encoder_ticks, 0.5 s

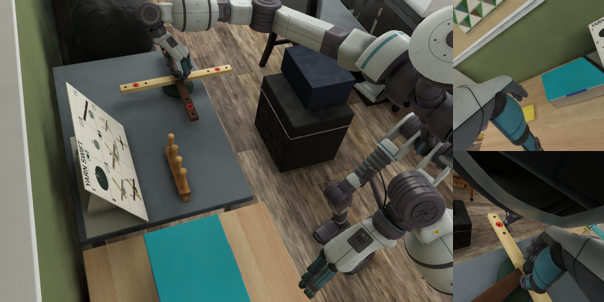R joints 101 77 -60 59 113 -115 -118, 575 -745 81, -1 -1 -100, -29 96 0, 35, tips 21 30 153, 34 85 154, 9 86 154. L joints 110 41 -37 105 57 -110 41, 765 235 345, 0 0 -100, -100 0 0, 119, tips 22 14 152, 30 -130 154, 6 -130 154. Torso joints 331. Base. Camera 1218 364 1210, -40 -47 -78, -82 57 8
3195,2919,1369,2721,3334,742,708,35,21,30,153,34,85,154,9,86,154,3304,2514,1624,3246,2701,791,2515,119,22,14,152,30,-130,154,6,-130,154,331,0,0,2048

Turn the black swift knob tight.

3462,2908,991,2706,3384,734,551,35,21,30,153,34,85,154,9,86,154,3302,2515,1624,3247,2702,792,2515,119,22,14,152,30,-130,154,6,-130,154,332,0,0,2048
